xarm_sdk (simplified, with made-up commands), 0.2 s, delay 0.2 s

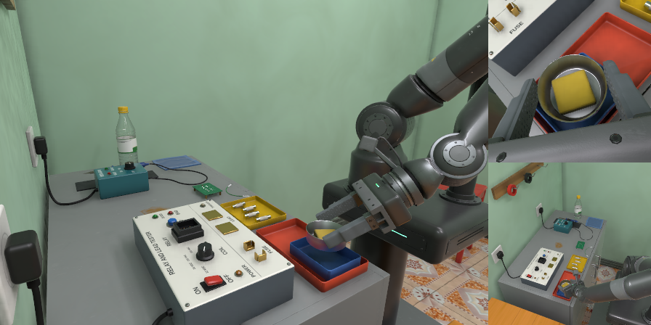R 397 147 70, 66 -49 -57, -60 -80 0, 70. Camera 765 473 329, -50 -82 -29, -85 52 0
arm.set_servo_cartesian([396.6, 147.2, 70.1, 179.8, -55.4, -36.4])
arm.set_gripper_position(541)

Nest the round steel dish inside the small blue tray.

arm.set_servo_cartesian([396.6, 147.3, 61.1, 179.8, -55.4, -36.3])
arm.set_gripper_position(487)
